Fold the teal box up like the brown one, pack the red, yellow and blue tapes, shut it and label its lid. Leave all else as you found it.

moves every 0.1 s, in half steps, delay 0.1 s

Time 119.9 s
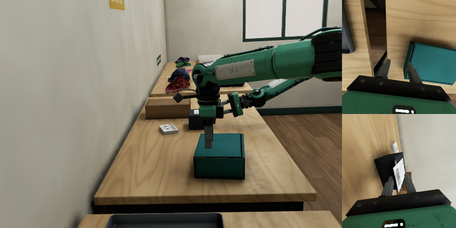C515 R547610652403526504474403501031e686558665 L525594496500600500517500598048e589522429

hold
hold
hold
R502496499
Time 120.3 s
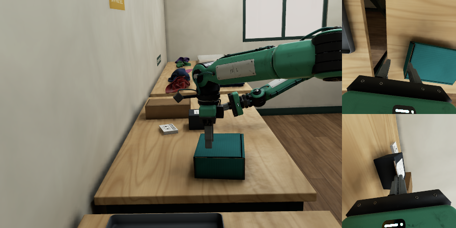C515 R547610652403525504475403501000e686558665 L525594495500600500517500598048e589522429

R502476499
R502448499
R503420497
R505410496
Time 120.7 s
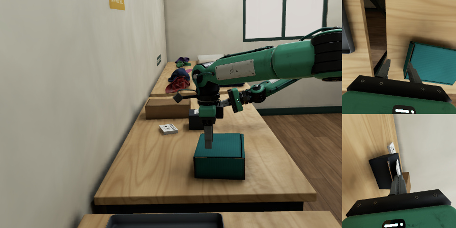C515 R547603653403526504474403501000e686555666 L525594496500600500517500598048e589522429

R502440499
R500478497
hold
hold
